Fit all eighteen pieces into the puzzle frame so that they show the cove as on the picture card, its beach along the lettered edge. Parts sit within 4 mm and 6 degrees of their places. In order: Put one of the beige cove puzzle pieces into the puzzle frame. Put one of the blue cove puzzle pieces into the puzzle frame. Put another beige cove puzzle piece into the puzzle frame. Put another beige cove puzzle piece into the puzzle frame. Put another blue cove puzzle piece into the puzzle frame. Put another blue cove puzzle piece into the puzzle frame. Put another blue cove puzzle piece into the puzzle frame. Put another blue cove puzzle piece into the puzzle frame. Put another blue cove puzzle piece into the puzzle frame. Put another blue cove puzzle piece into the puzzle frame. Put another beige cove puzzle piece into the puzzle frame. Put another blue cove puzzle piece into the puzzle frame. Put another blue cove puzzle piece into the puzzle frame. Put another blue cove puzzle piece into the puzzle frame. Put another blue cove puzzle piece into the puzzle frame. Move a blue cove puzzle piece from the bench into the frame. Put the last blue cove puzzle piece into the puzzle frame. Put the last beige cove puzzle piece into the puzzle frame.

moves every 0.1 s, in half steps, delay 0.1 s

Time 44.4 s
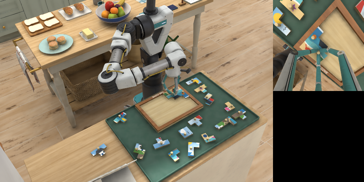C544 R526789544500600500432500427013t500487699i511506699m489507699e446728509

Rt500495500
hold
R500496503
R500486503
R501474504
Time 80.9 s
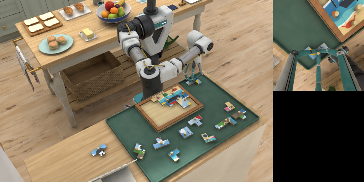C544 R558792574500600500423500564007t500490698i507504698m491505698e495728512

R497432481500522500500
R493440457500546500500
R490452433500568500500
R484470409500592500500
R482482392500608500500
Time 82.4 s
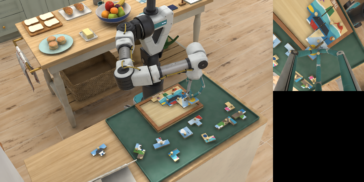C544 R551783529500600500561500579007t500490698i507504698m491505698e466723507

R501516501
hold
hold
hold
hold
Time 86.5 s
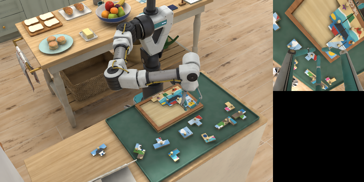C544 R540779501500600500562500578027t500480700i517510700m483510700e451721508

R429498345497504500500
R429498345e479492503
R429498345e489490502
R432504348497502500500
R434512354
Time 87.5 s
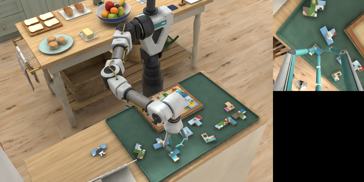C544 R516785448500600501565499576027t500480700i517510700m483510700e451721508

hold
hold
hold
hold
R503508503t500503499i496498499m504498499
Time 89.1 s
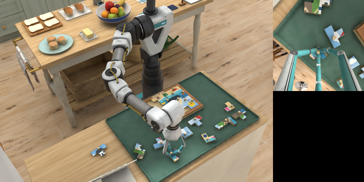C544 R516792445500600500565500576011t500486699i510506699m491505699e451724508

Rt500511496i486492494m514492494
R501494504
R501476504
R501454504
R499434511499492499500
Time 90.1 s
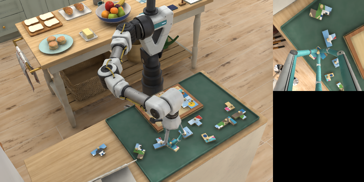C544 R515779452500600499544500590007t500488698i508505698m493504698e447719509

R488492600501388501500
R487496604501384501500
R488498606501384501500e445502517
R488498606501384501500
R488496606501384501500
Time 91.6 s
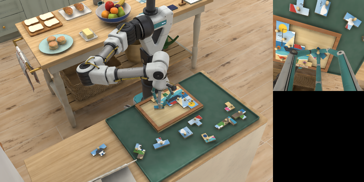C544 R507778512500600499407500463007t500488698i508505698m493504698e421721518

R493514569503424500500
R495526545501450499500
R497536527500470500500i489492495m512491494
R499536514
R500530508
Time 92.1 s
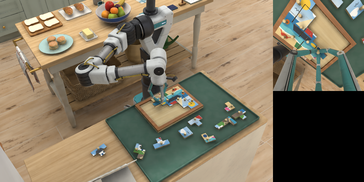C544 R506783523500600499431500427007t500488698i508505698m493504698e418723519

R501518504
hold
hold
hold
hold
hold
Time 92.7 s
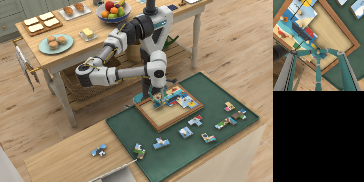C544 R506786524500600500432500427007t500488698i508504698m493504698e418724519

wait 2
R500500503500502500500
R500502500500506500500
R499506499500508500500
R500508500
R503510503
R505508506
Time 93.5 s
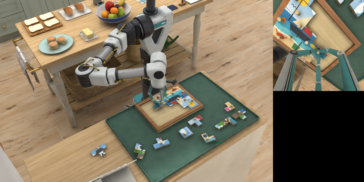C544 R506788523500600500430500429007t500488698i508504698m493504698e418725519

R510506508e501496499
R510506508
R505506506t500508497i490493495m511493495
R504504504t500503499i496497498m504497498
R501498504t500499500i501500500m499500500
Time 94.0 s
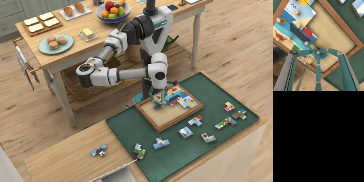C544 R507790524500600500429500429007t500488698i508505698m493504698e419724518

R501494504t500499500i501501500m499500500
R501492504t500498500i501501500m499501500
Rt500498500i502501500m498501500
R501494501t500496500i503501500m497502500
Rt500498500i503502500m497502500
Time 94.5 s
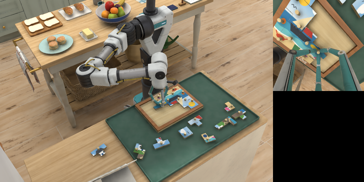C544 R507789524500600500429500429014t500484698i511507698m490506698e419724518

Rt500498501i504502501m495503501
Rt500498501i504502501m495503501
Rt500498501i503502501
R500492503t500498501
R500480503i501501500
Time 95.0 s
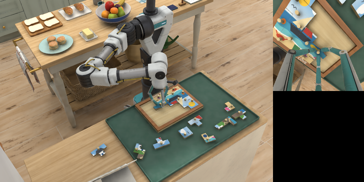C544 R507789524500600500429500429024t500481699i516509699m484509699e419724518

R501468499
R501458486500502500500m499500501
R499458463500504500500
R498462429500506500500
R496472395500508500500
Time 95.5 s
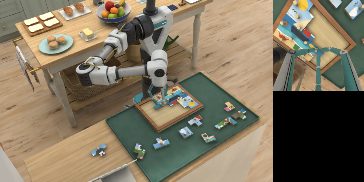C544 R507783520500600500429500430027t500480700i517510699m483510700e419723518

R493482365500510500500
R491490345500512500500
R490496335499512501500e520496490
R492500331497514500500
R492506334497514500500
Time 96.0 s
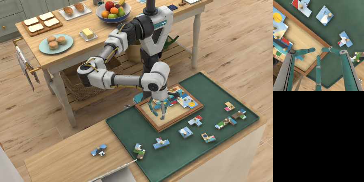C544 R506780492500600501424501435027t500480700i517510699m483510700e421722517

R491516345497512500500
R492526369497510500500
R493532401496508501500
R496530439
R499522469
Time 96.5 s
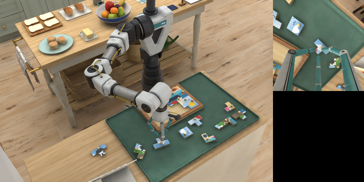C544 R504785464500600501419501442027t500480700i517510699m483510700e430722513

R501512489
hold
R501500501
hold
hold
R503508503t500502499i499499500m503499499
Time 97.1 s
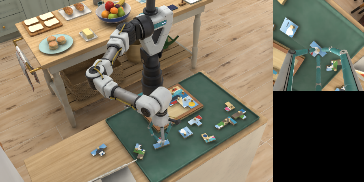C544 R504787461500600500419500442027t500480700i517510699m483510700e432723513

R503518503t500504500m503498500
R503526503t500503499i498499499m504498499
R503524503t500506498i492496497m508495497
R503518503t500503500i497498500m502499500
R500512503t500502501m502499501
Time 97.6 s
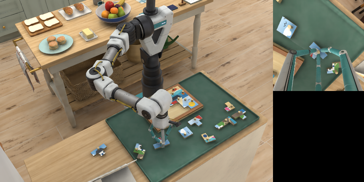C544 R505791461500600500419500442013t500486698i512507697m490506698e432725513

Rt500502501i500500502m501500501
Rt500504500i498499501m503498500
Rt500504500i497498500m504498500
Rt500499500i496498500
Ri496498500m499500500
Rt500504498i496498498m504497498
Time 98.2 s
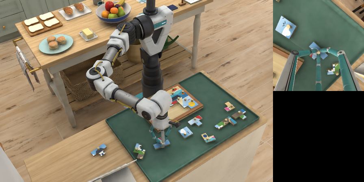C544 R505792461500600500419500442010t500488699i510505699m491505699e432725513

Rt500510497i489494496m511494496
R501500504t500515495i484491492m518491492
Ri483491493m517491493
R500496503
R500478503i484491493
R501456504
R509436513
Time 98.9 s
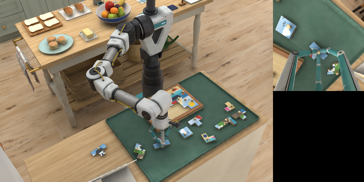C544 R505790461500600500419500442006t500491698i509506699m492505699e432725513

R519428529500498500500
R536434554500494500500
R553450582500490500500
R569468608500488500500e514488495
R582482625500486500500
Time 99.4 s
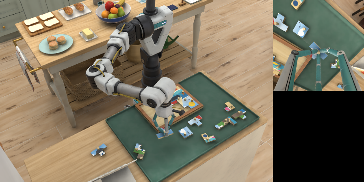C544 R510780470500600499421500439006t500491698i509506699m492505699e433722512

R589492638501484501500
R591496641503484500500
R590498640503484500500
R586498636501486499500
R575504618501488499500
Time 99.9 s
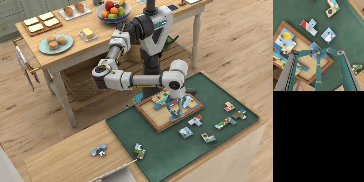C544 R528779496500600500427500431006t500491698i509506699m492505699e440721510

R559514595500490500500
R538526563
R521534538
R509534519501498499500
R504528510
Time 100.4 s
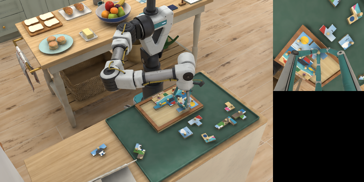C544 R537784512500600499431500427006t500491698i509506699m492505699e450723508

R501518504e493504501
hold
hold
hold
hold
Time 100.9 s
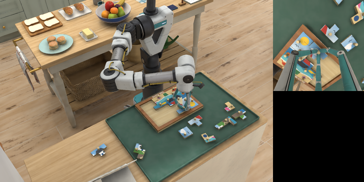C544 R538786512500600500432500427006t500491698i509506699m492505699e449724508

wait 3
R500498503500498500500
R498500504500496500500
R498502504
R498506504500496500500
R503508503
R506508503m517492493
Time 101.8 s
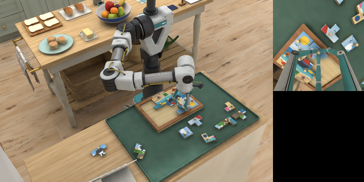C544 R537787512501600500433500426006t500491698i509506699m492505699e449724508

R507506502
R506506503
R504504502
R504506502
Rt500506498i492495497m509496497
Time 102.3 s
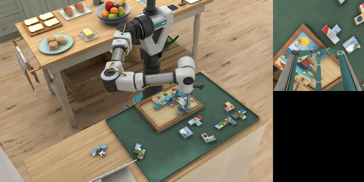C544 R538789512500600500434501425006t500491698i509506699m492505699e450725508

R501500501t500501500i500500501m501500500
R501496501t500499500i501500500m499500500
R501492501t500498500i502501500m499501500
Rt500498499i502501499m499501499
Rt500498500i502501500m499501500
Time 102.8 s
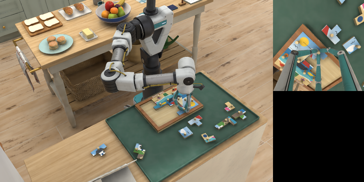C544 R538789512500600500434501425011t500489699i511506699m490506699e450725508

Rt500493500i505503500m494504500
Rt500493501
Ri504502500m495502500
Rm498501500
R500494503t500499500
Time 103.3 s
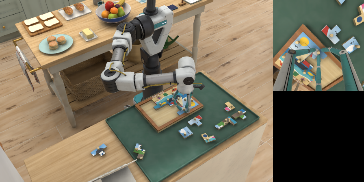C544 R538789512501600500433501425026t500481699i517510699m484510699e450725508

R500484503
R503472503499502501500
R515462505499510501500
R532456506500522500500
R568462509500546500500
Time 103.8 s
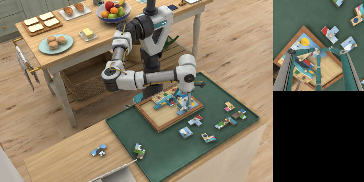C544 R539784512500600500431500427027t500480699i517510699m483510699e451723508

R603468509500570500500
R638480512500594500500
R661490513500610500500
R673496515500620500500
R678498517497624500500
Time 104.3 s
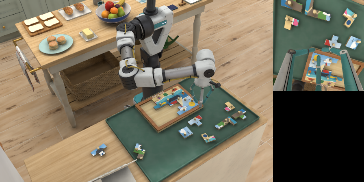C544 R566780514500600501401500483027t500480699i517510699m483510699e479720508

R676504515497624500500
R669512516497618500500
R645524514499602499500
R616530511497582497500
R576532506497556497500
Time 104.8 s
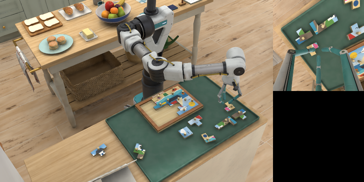C544 R598783517499600501417498556027t500480699i517510699m483510699e510720519

R544526503497532497500
R518516502
R507508502499506499500
hold
hold
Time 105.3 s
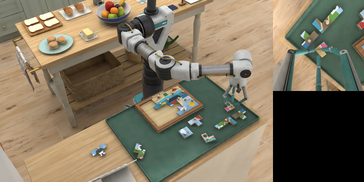C544 R604787517500600500426500567027t500480699i517510699m483510699e515722521

hold
hold
R498508504t500501500i498499500m502498500
R498518504t500506499i493496498m507495498
R498526504t500504500i497498500m503498500
R500526503t500503499i497498499m503498499
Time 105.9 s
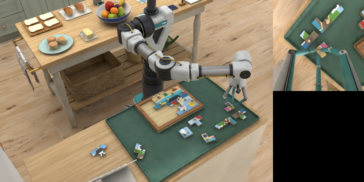C544 R603789517500600500426500567017t500484699i513508698m488507698e514722521

R500520503t500500501i501501502m499501502
R501512501t500501500i499500500m501500500
Rt500505499i494496498m506497498
Rt500503500i497498500m503498500
Rt500503501m502499501
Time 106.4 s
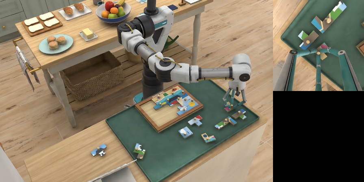C544 R604792517500600500426500567010t500488698i510506698m491506698e514724521

Rt500500501i499500500m501500500
Rt500505498i493496497m508495497
Rt500510495i486492494m514492493
Rt500511495i486492494m514491493
R500494503m513492494
R500476503
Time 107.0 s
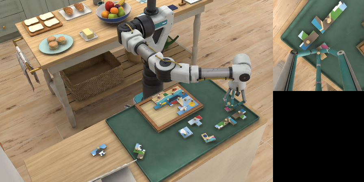C544 R604792517500600500426500567007t500490698i509505698m492505698e514725521

R498452504
R488432505500494500500
R471424507500488500500
R440432511500474500500
R409446516500462500500
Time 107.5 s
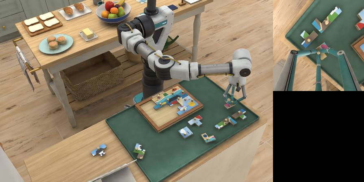C544 R602784517500600500424500566007t500490698i509505698m492505698e513720520

R379466519500448500500
R359482523501440501500
R347494526500434503500
R340498527500432503500
R340498527500430503500
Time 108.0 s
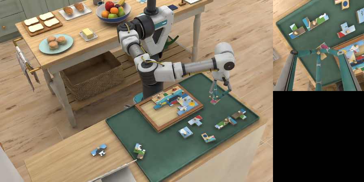C544 R579777520501600500407501536007t500490698i509505698m492505698e491719511

R339498528501430501500
R340498527503430503500e347506493
R340500527503430503500
R340498527501430504500
R340498527500430503500
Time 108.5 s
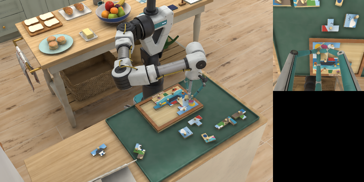C544 R547777524501600499401501489007t500490698i509505698m492505698e460720507

R340498527500430503500
R340498527501430501500t500509497i488493495m513491494
R343498527503432503500
R350500526501434501500
R373506524500444503500
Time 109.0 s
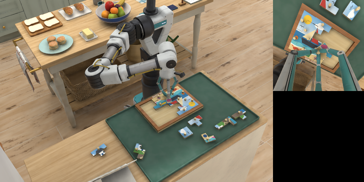C544 R514777529501600499418501443007t500490698i509505698m492505698e428722514

R399518520500454503500
R434530514500470503500
R463540510501482501500
R483538505501492501500
R496532504
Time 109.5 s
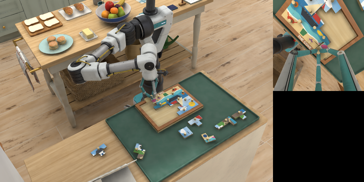C544 R494782532501600500438500422007t500490698i509505698m492505698e408724526

R500520503
hold
hold
hold
hold
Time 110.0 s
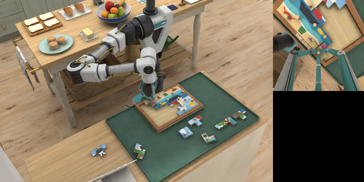C544 R494786532500600500439500421007t500490698i509505698m492505698e406725526

R500498503
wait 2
R500498503500498500500
R500500503500494500500
R500504503500492500500i489493496m514491493
R501506501
R500508503
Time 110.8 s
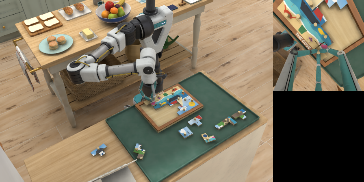C544 R493787532500600500441500419007t500490698i509505698m493504698e406725527

R503508506
R501506507
R504506507
R503504506
R503506506
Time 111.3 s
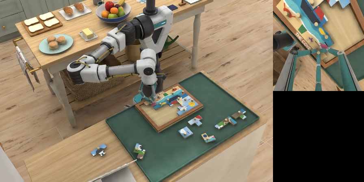C544 R494789532500600500442500419007t500490698i509505698m493504698e406725527

Rt500505498i494497498m507495497
R501500504t500499500i500499500m500499500
R501496504i501500500m499500500
R501492504t500498500i502500500m499500500
Rt500498500i502501500m499501500
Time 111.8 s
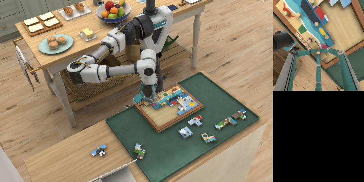C544 R494789533500600500442500419010t500488698i511506699m491505698e406726527

Rt500497500i502501500m498501500
Rt500495500i504503500m495503500
R501496501t500495501i504503500m494503501
Rm495503501
Rt500498501i502501501
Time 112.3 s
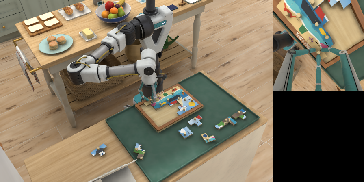C544 R494789533500600500442500419024t500481699i516509699m484509699e406726527

R500494503m498501501
R500482503
R503468503499502501500e497486500
R516456499499506501500
R533452494500512500500
R564456487500526500500
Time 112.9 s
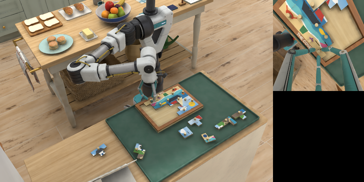C544 R494785532500600500441500419026t500481699i517510700m483510700e407724526

R594464479500540500500
R629478472500552500500
R652488464500562500500
R664494464500568500500
R669496462497570500500e658492453
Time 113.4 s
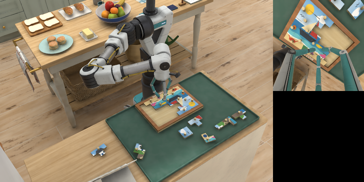C544 R513779528500600501421500438026t500481699i517510700m483510700e428723514

R669498462497570500500
R670498461496570498500
R670498461497570497500
R670498461497570497500
R669498462499570499500
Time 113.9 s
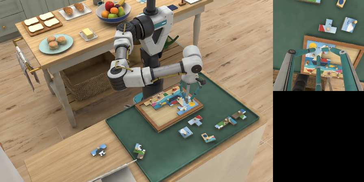C544 R551779519499600501401499487026t500481699i517510700m483510700e468721507

R670498461499570499500
R670498461496572498500
R669498459496572498500
R665506461496570498500
R657516462497566497500
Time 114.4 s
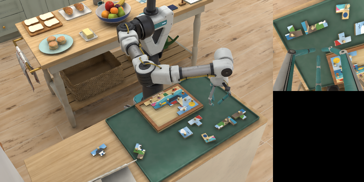C544 R585779511499600501407499536026t500481699i517510700m483510700e501719515

R636530468497556497500
R609538474496546498500
R572538483496530498500
R540532490497518497500
R516520494497508497500
